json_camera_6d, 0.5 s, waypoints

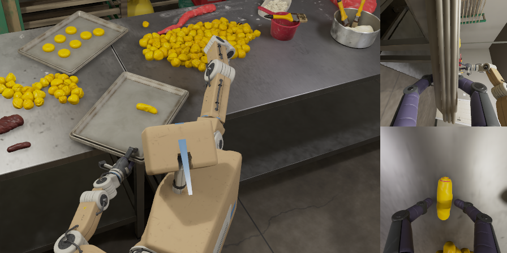R 123 -172 2043, -10 64 76, -97 10 -21, 43, tips 0 -30 146, 0 29 146. L -215 107 1733, 34 -46 82, 15 -83 -53, 13, tips 0 16 146, 0 -14 146. Camera 1304, 7 -72 -69
{"right": {"position": [0.123, -0.172, 2.043], "rotation": [0.212, 0.762, -0.612, -0.972, 0.099, -0.214], "gripper": 0.043, "thumb": [0.000, -0.030, 0.146], "index": [0.000, 0.029, 0.146]}, "left": {"position": [-0.215, 0.107, 1.733], "rotation": [-0.928, -0.304, 0.214, 0.150, -0.832, -0.534], "gripper": 0.013, "thumb": [0.000, 0.016, 0.146], "index": [0.000, -0.014, 0.146]}}

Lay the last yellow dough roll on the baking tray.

{"right": {"position": [0.123, -0.172, 2.043], "rotation": [0.199, 0.761, -0.618, -0.975, 0.087, -0.206], "gripper": 0.007, "thumb": [0.000, -0.016, 0.145], "index": [0.000, 0.015, 0.145]}, "left": {"position": [-0.215, 0.108, 1.733], "rotation": [-0.927, -0.308, 0.214, 0.153, -0.832, -0.533], "gripper": 0.000, "thumb": [0.000, 0.007, 0.142], "index": [0.000, -0.006, 0.143]}}
